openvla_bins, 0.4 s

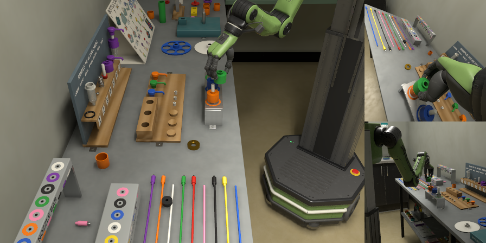R 133 -170 1267, 2 79 62, -83 36 -43, 37, tips 15 21 124, 24 73 125, 7 73 125, -10 43 56. Base. Camera 857, -3 -78 -62

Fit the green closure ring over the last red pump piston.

123 84 176 129 171 161 59 128 128 128 128 128 128 128 128 128 128 128 128 128 128 128
